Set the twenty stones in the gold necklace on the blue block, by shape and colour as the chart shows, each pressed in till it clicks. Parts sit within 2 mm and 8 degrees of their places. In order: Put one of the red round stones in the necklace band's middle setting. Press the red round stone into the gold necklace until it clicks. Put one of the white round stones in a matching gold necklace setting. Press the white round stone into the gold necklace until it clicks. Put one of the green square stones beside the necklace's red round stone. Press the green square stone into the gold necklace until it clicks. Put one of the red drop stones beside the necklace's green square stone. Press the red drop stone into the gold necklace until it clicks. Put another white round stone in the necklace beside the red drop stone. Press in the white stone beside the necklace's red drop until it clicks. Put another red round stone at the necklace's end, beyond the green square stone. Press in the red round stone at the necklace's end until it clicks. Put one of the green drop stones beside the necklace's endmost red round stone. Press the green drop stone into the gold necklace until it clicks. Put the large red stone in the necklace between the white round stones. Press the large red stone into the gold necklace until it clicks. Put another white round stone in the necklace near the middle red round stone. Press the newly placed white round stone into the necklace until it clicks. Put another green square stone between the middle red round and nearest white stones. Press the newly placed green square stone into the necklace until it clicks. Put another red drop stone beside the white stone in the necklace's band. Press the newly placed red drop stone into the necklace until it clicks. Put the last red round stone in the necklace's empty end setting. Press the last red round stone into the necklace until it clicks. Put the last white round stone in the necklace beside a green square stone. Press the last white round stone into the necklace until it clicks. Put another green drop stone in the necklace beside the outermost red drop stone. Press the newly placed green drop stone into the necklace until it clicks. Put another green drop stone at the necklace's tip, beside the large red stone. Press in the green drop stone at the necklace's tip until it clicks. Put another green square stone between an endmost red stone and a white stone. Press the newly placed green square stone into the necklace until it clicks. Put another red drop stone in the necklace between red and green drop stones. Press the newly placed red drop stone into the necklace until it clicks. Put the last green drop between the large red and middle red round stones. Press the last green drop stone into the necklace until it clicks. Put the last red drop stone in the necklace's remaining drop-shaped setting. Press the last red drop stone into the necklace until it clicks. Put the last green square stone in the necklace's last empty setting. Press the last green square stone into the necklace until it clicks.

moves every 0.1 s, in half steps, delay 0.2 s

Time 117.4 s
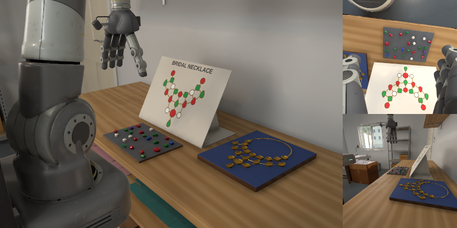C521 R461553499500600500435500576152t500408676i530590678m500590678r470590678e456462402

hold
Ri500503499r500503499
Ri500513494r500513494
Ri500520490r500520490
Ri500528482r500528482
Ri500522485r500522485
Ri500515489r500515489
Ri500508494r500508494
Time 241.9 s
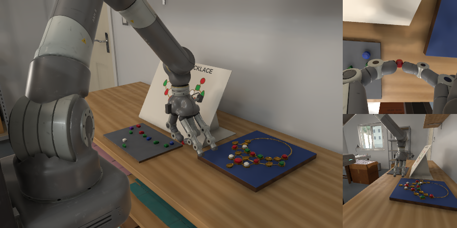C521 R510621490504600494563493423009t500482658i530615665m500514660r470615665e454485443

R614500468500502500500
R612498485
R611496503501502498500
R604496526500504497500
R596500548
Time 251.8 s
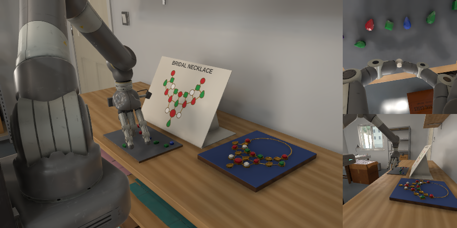C521 R459621511503600494542493409009t500482658i530614665m500514661r470613666e426490445

R619494449500504500500
R621494451498504499500
R618494451
R617496450500502500500
R619498449
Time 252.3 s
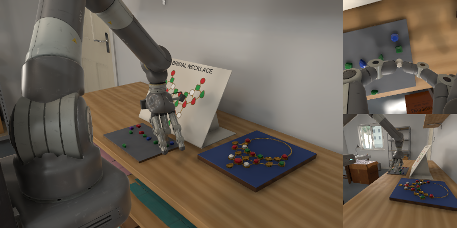C521 R491620498502600494538493408009t500482658i530614665m500514661r470613666e442486444

R621498448
R618500448498502499500
R617502450498504499500
R620504452501506498500
R621504454501506498500
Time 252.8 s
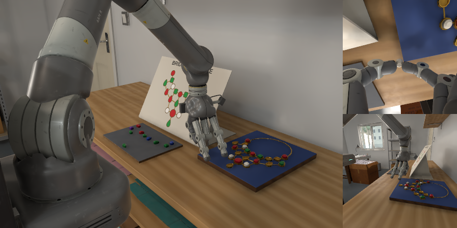C521 R520620485502600493537493407009t500482658i530614665m500514661r470613666e461487444

R621502456501508498500
R619502462500510500500
R613502470500510500500
R600502478501510498500
R575500486501510498500
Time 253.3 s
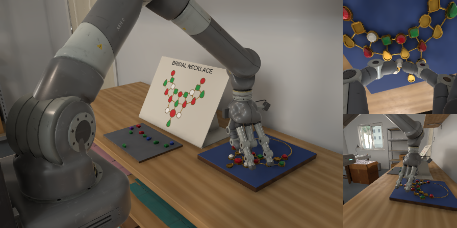C521 R556621472501600493530493405009t500482658i530614665m500514661r470613666e481495443

R550498490500508497500
R525498498
R507500501
hold
hold
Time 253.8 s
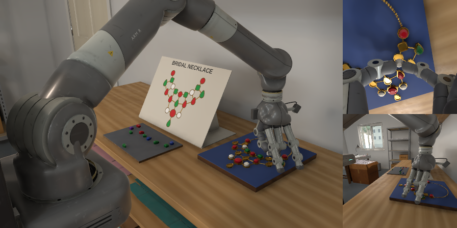C521 R575621468501600493523493403009t500482658i530614665m500514661r470613666e493503443

R498506499
R498512499
R500514500
R500512500
R500510500
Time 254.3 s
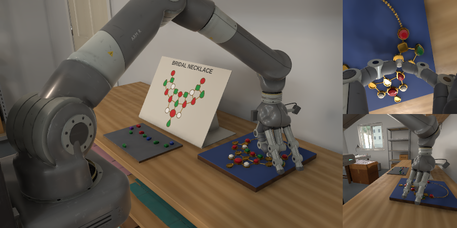C521 R575622468502600493523493403009t500482658i530614665m500514661r470613666e493504443

R500508500
R500504500
hold
hold
R500502500t500501500m500498499r500503498
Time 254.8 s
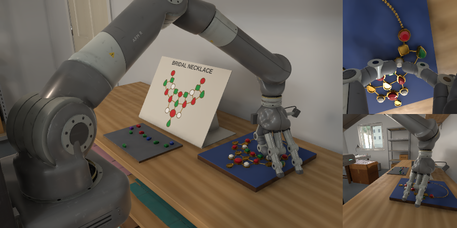C521 R575625468502600493523493403009t500482658i530614665m500514660r470613666e494505444

Rt500500499m500499500r500501500
Rt500498500m500502500
R500498500502500501500t500497500m500503500
R500492497t500497500m500504500r500498501
R501488496t500499500i500502499m500504500r500501500
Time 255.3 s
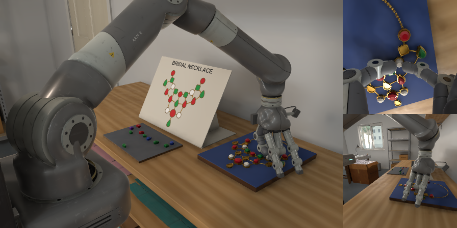C521 R575625468502600493523493403009t500482658i530614665m500514660r470614666e494505444

R503488487i500506495m500502500r500507495
R507490477i500508494r500510493
R507496477i500507494r500509493
R506504484i500505496
R502514494i500502498r500503497
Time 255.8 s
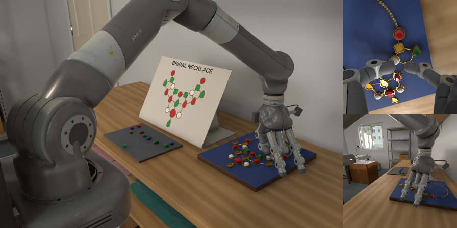C521 R575622465501600494523493403015t500480658i530619662m500518660r470619662e494503442

R500520500i500503497r500502498
R499522502
R498524499i500503497
R500520497t500497504i500504496
R501518496497500500500t500496506
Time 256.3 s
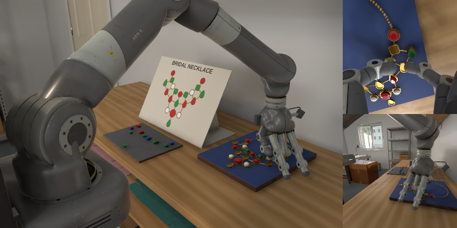C521 R576624464502600494523494403013t500482655i530622660m500518660r470624658e495503441

Rt500495507
hold
Rt500494508
R501514496t500493509
R501508496t500492509
R500500497t500492508
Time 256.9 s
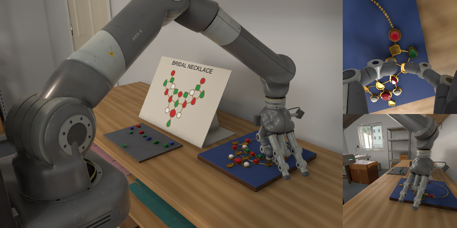C521 R576624464502600495524495403012t500483655i530622660m500518660r470624657e495503441

R497496500t500492507
R484492507
R463490516497502500500
R439494522498506499500t500497501
R420496523500508500500t500502497
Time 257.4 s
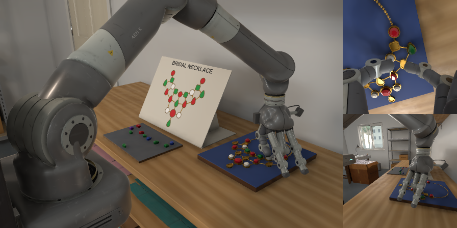C521 R574622464502600494523494403019t500476663i530622660m500518660r470624657e494502441

R401496526500510500500t500504495
R393494530499510502500t500505495
R388494536499508502500
R391494538499508502500
R395496539499506502500
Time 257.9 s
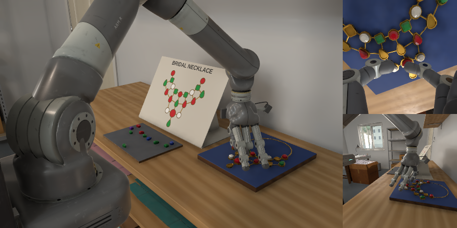C521 R549620472501600494515494401017t500478659i530622660m500518660r470624657e477493444

R400498543500504500500
R400502549500504500500
R399502553499504502500
R399504556499504502500
R399506556499506502500
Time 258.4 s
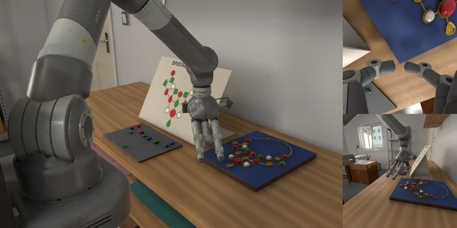C521 R523620482501600494510494401015t500479658i530622660m500518660r470624657e458488445

R400506559500508500500
R403506562500508500500
R412504557502510501500
R424502549502512501500
R443504539502510501500
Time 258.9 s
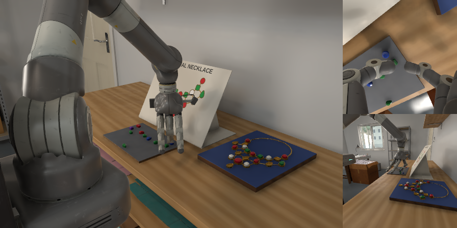C521 R493621500501600493503493400015t500479658i530622660m500518660r470624657e441490448

R461510527499508502500
R481510513
R495502503502502501500
hold
hold
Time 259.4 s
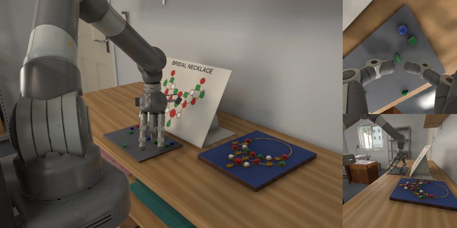C521 R481623508500600493495493400015t500479658i530622660m500518660r470624657e433494450

R502510501500498500500
R502520501500496500500
R502522501
R500520500
R500514500
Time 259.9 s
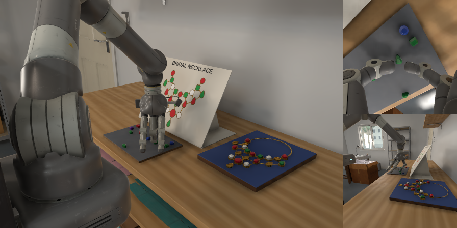C521 R481625508500600493496493400015t500480658i530622660m500518660r470624657e434495451

R500508500
R500504500
hold
hold
hold
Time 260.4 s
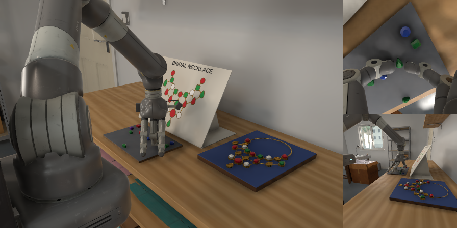C521 R481628508500600493496493400015t500480658i530622660m500518660r470624657e434497452

Rt500504500i500503497m500495500
hold
Rt500504500m500495500
Rt500504500m500494500
Rt500499499m500499499
Rt500500499i500502498m500497498r500497502
R500498500i500500499r500494505
R500494500t500502499i500499501m500497499r500493506
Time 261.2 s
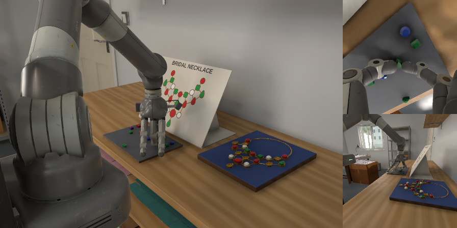C521 R481628508500600493496493400007t500483658i530621660m500513661r470624657e434497452

R500484500
R500474500i500501499r500495504
R510472495500498500500
R528476489
R551482478498494499500i500498501
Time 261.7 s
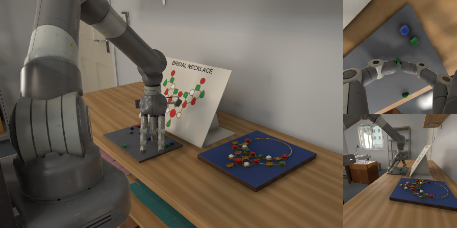C521 R481624508500600494497494400006t500483658i530619662m500512660r470616664e434495451

R574490466500486500500
R591492454500480500500i500496503
R606490443500476500500
R610486439500472500500
R611488434500468500500
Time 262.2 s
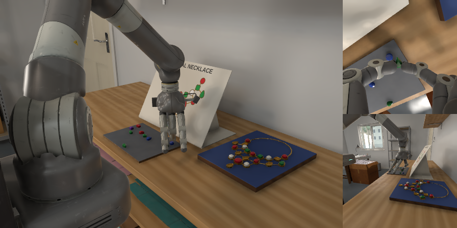C521 R500620499501600493509493401006t500483658i530616664m500512660r470615665e443491449

R613492439500468500500
R613494444500472500500
R612498461500480500500
R608502482498490499500
R596506514498500499500
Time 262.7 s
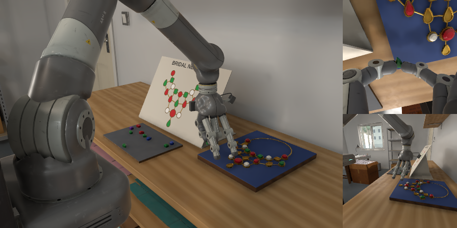C521 R531618483502600494536494407006t500483658i530614665m500512660r470615665e463488444

R576508546500508500500
R552508563501508498500
R529510559
R512508547
R505504534501498498500
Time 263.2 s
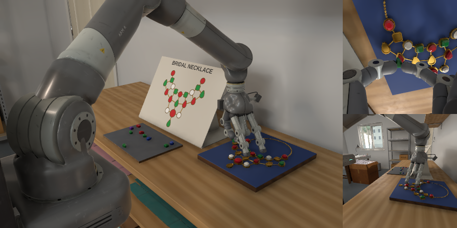C521 R552620492502600493535493407006t500483658i530614665m500512660r470615665e478500449

R503502521
hold
hold
hold
hold
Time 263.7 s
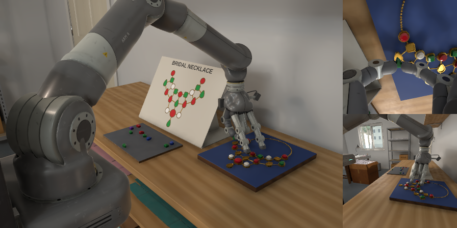C521 R553621498503600493536493407006t500483658i530614665m500512660r470615665e480506452

R500506500
R500514500
R500516500
R500512500
R500508500
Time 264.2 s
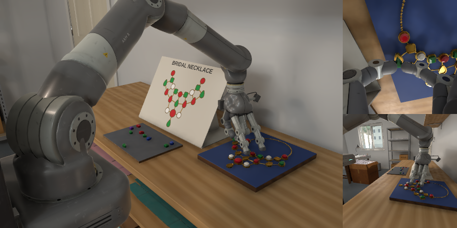C521 R553623498503600493536493407006t500483658i530614665m500512660r470615665e480507452

R500508500
hold
hold
hold
R500502500t500501500m500499500
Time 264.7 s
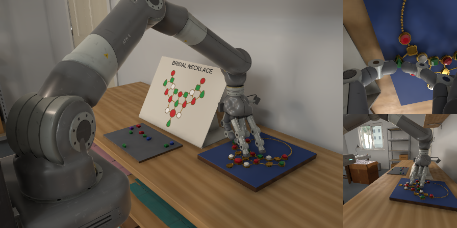C521 R553625498503600494536493407007t500483658i530614665m500513660r470615665e480508453

Rt500499500m500499500
Rt500498500m500502500
R500500500t500497500m500503500
R501494498t500496500m500504500
R501486496t500498500i500501499m500505500r500501499
R506486487i500506496r500505496
R511490478i500508494m500502500r500507494
